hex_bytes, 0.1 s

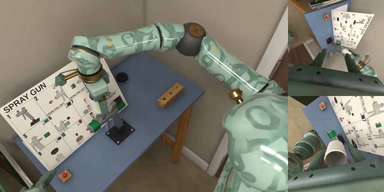R -150 630 486, 0 100 1, -53 -1 85, 76. L -204 579 196, 0 64 77, -33 -73 60, 60. Base. Camera 905, 0 78 63, 100 0 0

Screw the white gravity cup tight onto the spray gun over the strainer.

7FE80A7FF80A7EB5824E880080080080080080074D800800800
